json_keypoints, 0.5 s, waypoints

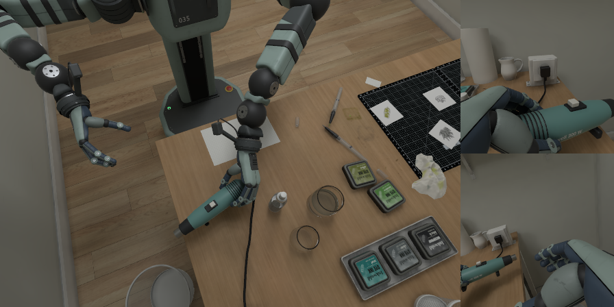R 483 -304 176, 50 74 -45, 82 -57 -3, 72, tips 13 -3 105, 18 82 106, 3 82 105, -10 83 102. L 666 -105 94, 23 -71 -67, -97 -22 -10, 37, tips 13 -15 104, 17 -64 106, 3 -63 106, -10 -66 102. Camera 804 -156 668, -38 15 -91, 37 93 0
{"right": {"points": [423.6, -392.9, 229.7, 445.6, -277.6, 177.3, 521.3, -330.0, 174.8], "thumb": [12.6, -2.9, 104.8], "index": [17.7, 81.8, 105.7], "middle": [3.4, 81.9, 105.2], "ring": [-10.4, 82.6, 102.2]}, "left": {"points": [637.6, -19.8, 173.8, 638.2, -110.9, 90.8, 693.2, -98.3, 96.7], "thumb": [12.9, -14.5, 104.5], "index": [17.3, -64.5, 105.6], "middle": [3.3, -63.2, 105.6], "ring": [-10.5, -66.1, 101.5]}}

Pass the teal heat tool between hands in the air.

{"right": {"points": [471.2, -343.4, 253.3, 480.8, -237.8, 180.7, 557.4, -288.8, 175.2], "thumb": [12.7, -3.3, 104.7], "index": [17.6, 81.8, 105.9], "middle": [3.3, 81.7, 105.3], "ring": [-10.5, 82.7, 102.3]}, "left": {"points": [646.8, -18.7, 179.5, 625.2, -107.2, 98.6, 666.9, -111.6, 103.3], "thumb": [15.8, -48.5, 92.4], "index": [16.9, -43.8, 100.5], "middle": [3.9, -51.8, 102.4], "ring": [-10.4, -63.1, 101.1]}}
